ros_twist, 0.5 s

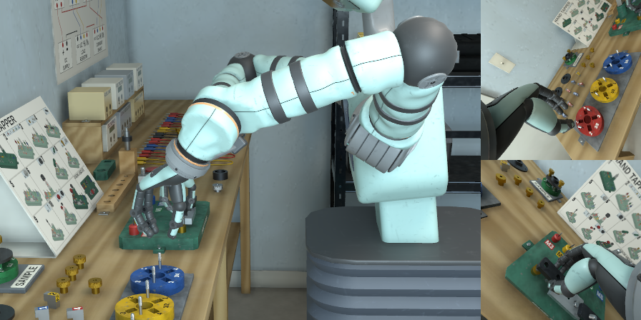R 451 -91 72, -16 5 -99, 99 3 -16, 20, tips 12 23 104, 20 55 105, 5 55 105. L 397 452 217, 0 0 -100, -94 34 0, 19, tips 13 -23 105, 20 -55 105, 5 -55 105. Base. Camera 198 1555 617, 7 -96 -26, -100 -7 -1

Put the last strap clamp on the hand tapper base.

right_twist: {linear: {x: -0.003, y: 0.000, z: -0.004}, angular: {x: 0.00, y: -0.26, z: 0.00}}
right_gripper: {position: 0.005}
right_thumb: {thumb_x: 0.000, thumb_y: 0.000, thumb_z: 0.000}
right_index: {index_x: 0.000, index_y: 0.000, index_z: 0.000}
right_middle: {middle_x: 0.000, middle_y: 0.000, middle_z: 0.000}
left_twist: {linear: {x: 0.000, y: 0.000, z: 0.000}, angular: {x: 0.00, y: 0.00, z: 0.00}}
left_gripper: {position: 0.019}
left_thumb: {thumb_x: 0.000, thumb_y: 0.000, thumb_z: 0.000}
left_index: {index_x: 0.000, index_y: 0.000, index_z: 0.000}
left_middle: {middle_x: 0.000, middle_y: 0.000, middle_z: 0.000}
cmd_vel: {linear: {x: 0.000, y: 0.000}, angular: {z: 0.000}}
